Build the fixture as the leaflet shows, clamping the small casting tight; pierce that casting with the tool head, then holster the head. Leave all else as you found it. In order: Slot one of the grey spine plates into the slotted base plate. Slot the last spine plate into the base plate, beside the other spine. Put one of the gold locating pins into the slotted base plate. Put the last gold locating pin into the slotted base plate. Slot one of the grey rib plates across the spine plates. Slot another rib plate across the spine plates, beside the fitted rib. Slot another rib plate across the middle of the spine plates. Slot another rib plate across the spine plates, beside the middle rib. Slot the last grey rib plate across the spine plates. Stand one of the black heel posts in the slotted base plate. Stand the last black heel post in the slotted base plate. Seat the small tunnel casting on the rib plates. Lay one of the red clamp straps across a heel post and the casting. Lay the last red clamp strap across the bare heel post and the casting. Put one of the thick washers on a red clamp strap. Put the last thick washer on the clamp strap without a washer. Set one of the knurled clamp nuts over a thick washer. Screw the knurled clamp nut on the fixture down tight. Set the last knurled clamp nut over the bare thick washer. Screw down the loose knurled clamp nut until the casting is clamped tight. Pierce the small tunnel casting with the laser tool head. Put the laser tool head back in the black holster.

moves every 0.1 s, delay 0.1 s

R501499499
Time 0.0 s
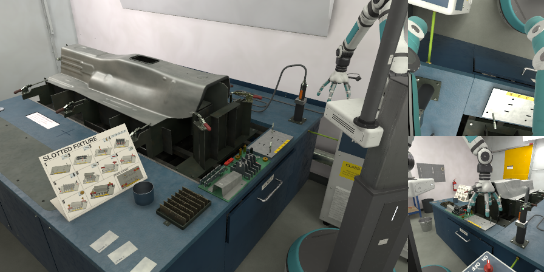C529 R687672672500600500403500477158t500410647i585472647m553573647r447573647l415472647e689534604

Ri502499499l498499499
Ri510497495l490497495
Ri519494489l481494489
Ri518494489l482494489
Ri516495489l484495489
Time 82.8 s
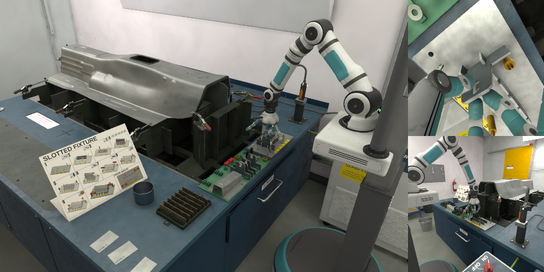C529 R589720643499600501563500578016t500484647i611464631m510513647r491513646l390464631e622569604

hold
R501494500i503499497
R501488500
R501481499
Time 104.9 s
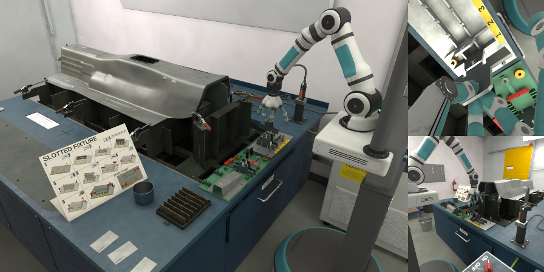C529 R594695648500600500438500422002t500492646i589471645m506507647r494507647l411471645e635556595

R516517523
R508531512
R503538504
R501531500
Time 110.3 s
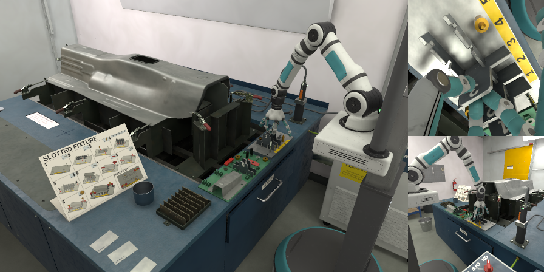C529 R600723657496600495438493422016t500484646i598468640m509513647r491513647l403468640e630574614

R500499500i511497492l491497494
Ri508497493l493498495
Ri505498496l493498495
hold
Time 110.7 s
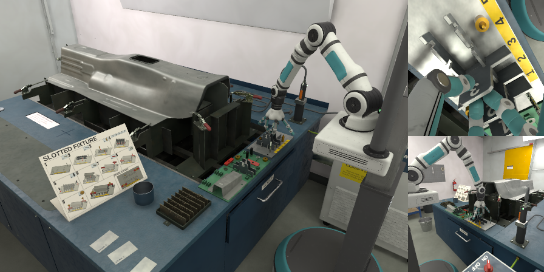C529 R600723657496600495438493422016t500484647i611464631m510513647r491513647l390465632e630574614

R501498499l497499497
R501494499
R501488500
R501481500
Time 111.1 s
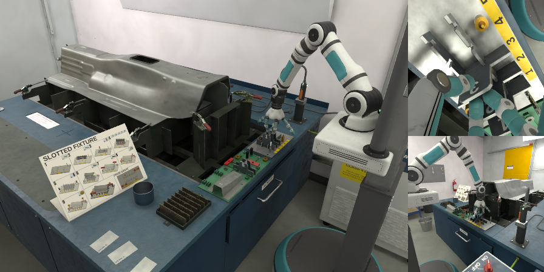C529 R600721657496600495438493422017t500484647i613463629m510513647r491513647l388464629e630573613

R500476498t500501500m499499500r500499500
R496478491
R490483482500500499500
R482490469
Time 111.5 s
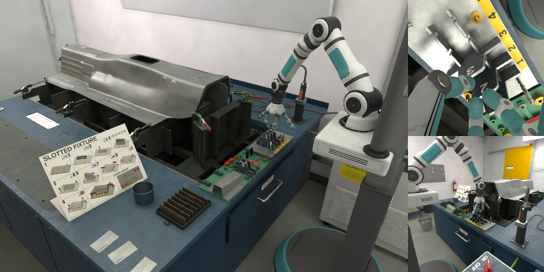C529 R598712654496600495438494422015t500485647i612463629m509512647r491513647l388464629e632567608

R475495458501500499500
R472496453
R471496452501499500500
R471496451
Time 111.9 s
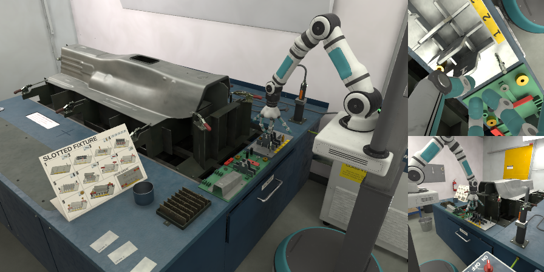C529 R586710634498600497438496422015t500485647i612463629m509512647r491512647l387464629e625562596

R471496451500500500500
R472496451500500500500
R472496452501500500500
R471496452
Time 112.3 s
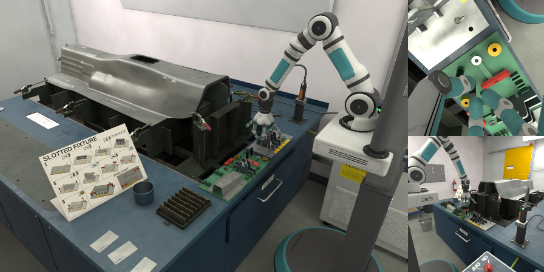C529 R574709615498600498438497422015t500485647i612463629m509512647r491512647l387464629e621560587

R472497453500500499500
R475497457
R478497463500500500500
R485497474
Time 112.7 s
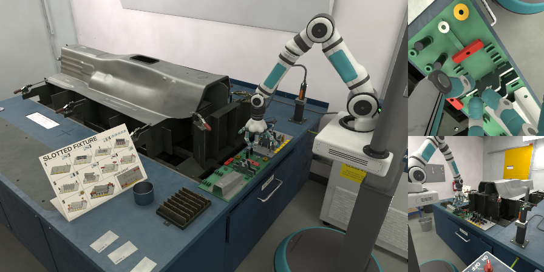C529 R561708594500600500438500422015t500485647i612463629m509512647r491512647l387464629e614560574

R492498484
R497499493
hold
hold
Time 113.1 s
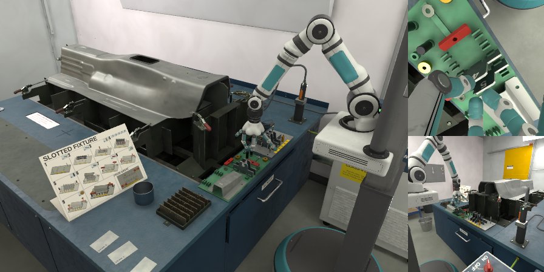C529 R559707590500600499438499422015t500485647i612463629m509512647r491512647l387464629e613560572

hold
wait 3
R502499501
hold
hold
